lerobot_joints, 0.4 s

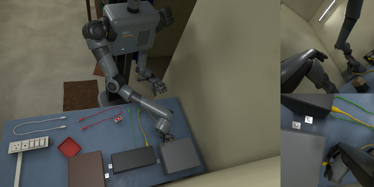R joints 42 -2 -31 55 39 -73 167, 644 76 45, 45 72 -53, -50 -29 -82, 0, tips 15 36 107, 25 55 109, 6 45 63, -14 43 56. L joints -48 12 -37 109 19 51 -32, 336 133 98, 94 0 -35, -35 0 -94, 96, tips 17 13 122, 29 -106 123, 6 -107 125, -18 -107 121. Torso joints 724. Base. Camera 791 -381 1049, -44 34 -83, 42 90 15
{"right_j1.pos": 42.2, "right_j2.pos": -1.6, "right_j3.pos": -30.5, "right_j4.pos": 54.9, "right_j5.pos": 39.0, "right_j6.pos": -72.5, "right_j7.pos": 167.2, "right_grip.pos": 0, "right_thumb_x.pos": 14.7, "right_thumb_y.pos": 35.8, "right_thumb_z.pos": 106.9, "right_index_x.pos": 24.7, "right_index_y.pos": 54.8, "right_index_z.pos": 108.6, "right_middle_x.pos": 5.6, "right_middle_y.pos": 45.1, "right_middle_z.pos": 63.3, "right_ring_x.pos": -13.6, "right_ring_y.pos": 43.2, "right_ring_z.pos": 56.0, "left_j1.pos": -48.4, "left_j2.pos": 11.9, "left_j3.pos": -36.7, "left_j4.pos": 109.2, "left_j5.pos": 19.3, "left_j6.pos": 51.4, "left_j7.pos": -32.2, "left_grip.pos": 100, "left_thumb_x.pos": 16.9, "left_thumb_y.pos": 12.7, "left_thumb_z.pos": 122.0, "left_index_x.pos": 29.1, "left_index_y.pos": -106.0, "left_index_z.pos": 123.5, "left_middle_x.pos": 5.6, "left_middle_y.pos": -107.0, "left_middle_z.pos": 124.6, "left_ring_x.pos": -18.0, "left_ring_y.pos": -107.0, "left_ring_z.pos": 121.0, "t1.pos": 723.6, "forward.pos": 0.0, "left.pos": 0.0, "turn_left.pos": 0.0}

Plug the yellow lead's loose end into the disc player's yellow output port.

{"right_j1.pos": 47.0, "right_j2.pos": -1.2, "right_j3.pos": -31.9, "right_j4.pos": 49.0, "right_j5.pos": 44.3, "right_j6.pos": -71.8, "right_j7.pos": 168.5, "right_grip.pos": 0, "right_thumb_x.pos": 21.1, "right_thumb_y.pos": 54.8, "right_thumb_z.pos": 96.1, "right_index_x.pos": 23.7, "right_index_y.pos": 36.0, "right_index_z.pos": 95.7, "right_middle_x.pos": 5.6, "right_middle_y.pos": 45.2, "right_middle_z.pos": 63.3, "right_ring_x.pos": -13.4, "right_ring_y.pos": 43.3, "right_ring_z.pos": 56.1, "left_j1.pos": -48.3, "left_j2.pos": 11.9, "left_j3.pos": -36.6, "left_j4.pos": 109.2, "left_j5.pos": 19.3, "left_j6.pos": 51.2, "left_j7.pos": -32.2, "left_grip.pos": 100, "left_thumb_x.pos": 16.8, "left_thumb_y.pos": 12.6, "left_thumb_z.pos": 122.0, "left_index_x.pos": 29.1, "left_index_y.pos": -105.9, "left_index_z.pos": 123.5, "left_middle_x.pos": 5.6, "left_middle_y.pos": -106.9, "left_middle_z.pos": 124.6, "left_ring_x.pos": -18.0, "left_ring_y.pos": -107.0, "left_ring_z.pos": 121.0, "t1.pos": 723.3, "forward.pos": 0.1, "left.pos": 0.0, "turn_left.pos": 0.0}
